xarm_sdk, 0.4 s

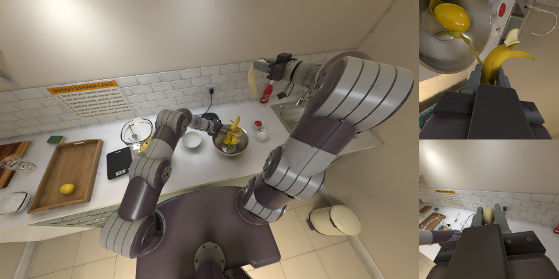R 518 -328 1555, 88 42 -21, 43 -90 -1, 25. L 495 -230 1163, -2 -84 -54, 15 -54 83, 36. Base. Head -12 56. Camera 12 -17 1852, 54 -11 -83, -21 -98 0
right.set_servo_cartesian([518.4, -327.7, 1555.3, -177.9, -77.7, 23.4])
right.set_gripper_position(230)
left.set_servo_cartesian([495.5, -229.9, 1162.8, 123.2, 8.2, 3.7])
left.set_gripper_position(325)
base.move(0.0, 0.0, 0.0)
head.move(-12.0, 56.4)

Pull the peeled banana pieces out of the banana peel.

right.set_servo_cartesian([518.4, -327.9, 1555.0, -177.8, -77.7, 23.3])
right.set_gripper_position(209)
left.set_servo_cartesian([501.4, -238.0, 1110.1, 123.1, 8.1, 3.9])
left.set_gripper_position(239)
base.move(0.0, -0.3, 0.0)
